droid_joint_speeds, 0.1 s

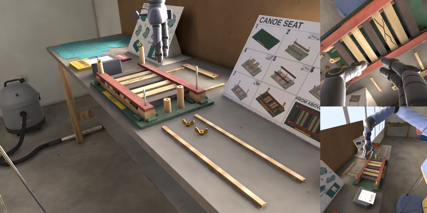R joints 120 25 -116 105 -71 23 114, 740 -79 975, -1 -1 -100, 59 81 -1, 36, tips 0 -30 176, 15 28 178, -15 28 178. Torso joints 593. Base. Camera 256 -957 1244, 42 80 -43, 86 -50 -8

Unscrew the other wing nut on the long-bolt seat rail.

[0.13, -0.50, -0.11, -0.29, 0.18, 0.22, 1.14, 0.77, 0.000, 0.000, 0.000, 0.000, 0.000, 0.000, 0.000, 0.000, 0.000, -0.004, 0.000, 0.000, 0.00]
